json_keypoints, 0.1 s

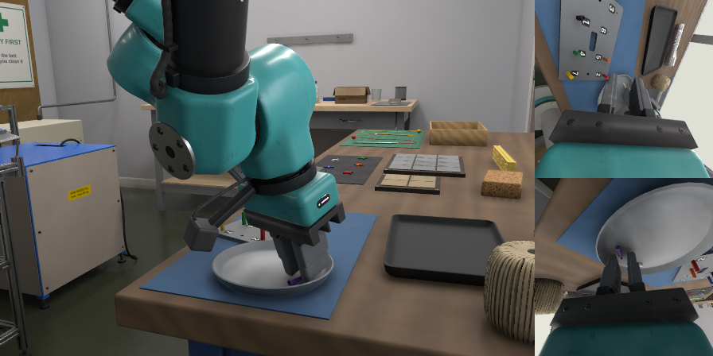R 645 -86 24, 32 -5 -94, 15 99 0, 14. L 716 55 107, 36 -58 -73, 12 -75 66, 22. Camera 249 -349 224, 77 60 -22, 62 -79 -2
{"right": {"points": [606.6, -80.4, 137.6, 642.8, -102.9, 24.1, 648.1, -69.5, 24.2]}, "left": {"points": [673.2, 124.9, 194.9, 718.7, 39.2, 121.2, 713.7, 70.5, 93.7]}}

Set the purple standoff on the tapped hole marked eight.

{"right": {"points": [607.2, -79.0, 136.4, 643.5, -101.2, 23.0, 648.7, -68.3, 23.1]}, "left": {"points": [673.3, 125.0, 194.9, 718.8, 39.3, 121.2, 713.8, 70.6, 93.7]}}
